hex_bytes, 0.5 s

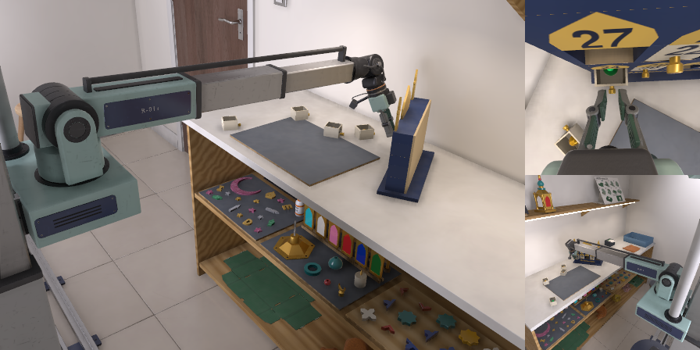R 430 715 1577, 38 91 -17, -41 0 -91, 19. Base. Camera 801, 0 49 87, 100 -1 0

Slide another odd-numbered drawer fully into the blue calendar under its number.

8FD7FF872800800800CBE800800800
